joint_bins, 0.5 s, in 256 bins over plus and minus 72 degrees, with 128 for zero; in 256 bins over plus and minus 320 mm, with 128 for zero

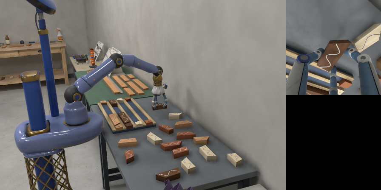R joints -14 55 -5 62 5 63 101, 651 126 83, 1 0 -100, -2 -100 0, 59, tips 0 -37 151, 33 20 150, -33 19 151. Torso joints 583. Base. Camera -66 -1655 807, 30 90 -32, 94 -33 -3

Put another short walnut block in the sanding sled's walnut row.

122 102 140 170 118 112 90 80 128 128 128 128 128 128 128 128 128 128 128 128 128
